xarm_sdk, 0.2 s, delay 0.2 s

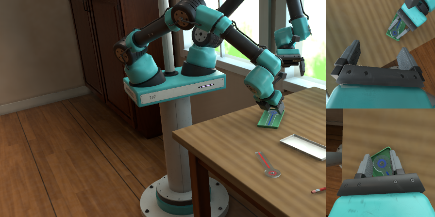R 611 207 26, -26 57 -78, 91 41 -1, 44. L 528 336 131, 72 -38 -58, -43 -90 5, 94. Camera 1759 -604 610, -89 27 -37, 33 94 -10
right.set_servo_cartesian([610.6, 207.2, 25.8, -179.2, -38.7, 113.4])
right.set_gripper_position(395)
left.set_servo_cartesian([527.8, 335.7, 130.8, 174.7, -54.0, -21.1])
left.set_gripper_position(850)

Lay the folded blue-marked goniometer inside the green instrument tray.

right.set_servo_cartesian([610.6, 207.2, 23.4, -179.2, -38.7, 113.4])
right.set_gripper_position(299)
